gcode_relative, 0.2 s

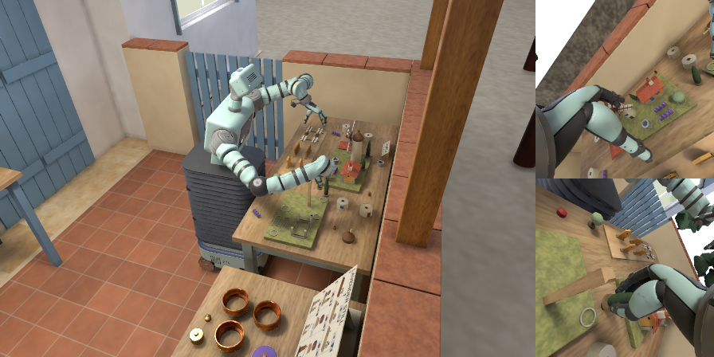R 571 -201 123, 15 10 -98, -46 89 2, 14, tips 13 24 104, 20 51 105, 6 52 105. L 486 70 291, 0 0 -100, -100 0 0, 81, tips 13 10 103, 18 -89 104, 3 -90 105. Base. Camera 797 -1606 1231, -26 75 -60, 95 30 -4

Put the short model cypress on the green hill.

T1 G91 G1 X13.1 Y-42.9 Z-7.2 A-0.2 B0.4 C-5.8 S0.5
